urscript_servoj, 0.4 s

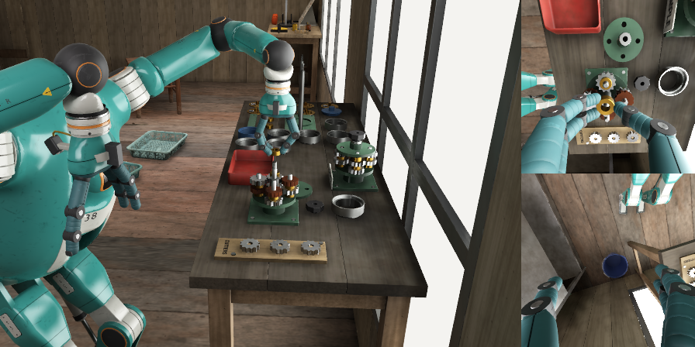R joints 122 98 -64 120 119 -104 -35, 387 -299 247, 1 1 -100, 0 100 1, 126, tips 0 -75 146, 12 74 147, -12 74 147. L joints 136 85 -99 106 -69 86 58, 488 277 173, 0 0 -100, 98 20 0, 16, tips 0 16 144, 12 -18 146, -12 -18 146. Torso joints 386. Base. Camera 841 -865 633, -30 86 -41, 94 33 1
servoj([2.1244, 1.7129, -1.1173, 2.0988, 2.0686, -1.8166, -0.6093]) # right
rq_move(0) # right
set_thumb([0.000, -0.075, 0.146]) # right
set_index([0.012, 0.074, 0.147]) # right
set_middle([-0.012, 0.074, 0.147]) # right
servoj([2.3799, 1.4780, -1.7339, 1.8573, -1.2009, 1.5028, 1.0188]) # left
rq_move(222) # left
set_thumb([0.000, 0.016, 0.144]) # left
set_index([0.012, -0.018, 0.146]) # left
set_middle([-0.012, -0.018, 0.146]) # left
set_torso([0.386])
set_base([0.000, 0.000, 0.0000])

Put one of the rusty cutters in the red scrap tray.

servoj([2.1190, 1.7136, -1.1204, 2.1021, 2.0659, -1.8115, -0.6102]) # right
servoj([2.3286, 1.5122, -1.7723, 1.8994, -1.2502, 1.4376, 0.9449]) # left
rq_move(252) # left
set_thumb([0.000, 0.007, 0.141]) # left
set_index([0.012, -0.012, 0.144]) # left
set_middle([-0.012, -0.011, 0.144]) # left
set_torso([0.388])
set_base([0.000, 0.000, -0.0001])
